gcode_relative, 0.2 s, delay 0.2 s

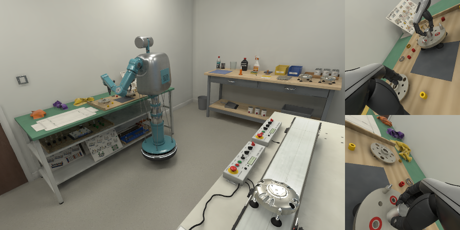R 442 -69 104, 0 0 -100, 93 37 0, 21, tips 16 29 124, 24 65 125, 6 66 126. L 430 268 169, 0 0 -100, -71 70 0, 96, tips 15 12 123, 21 -106 124, 4 -106 125. Base. Camera -1136 1692 739, 43 -80 -41, -89 -46 -4

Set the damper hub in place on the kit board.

T1 G91 G1 X5.1 Y17.7 Z-0.3 A0.2 B-0.2 C6.9 S6.4
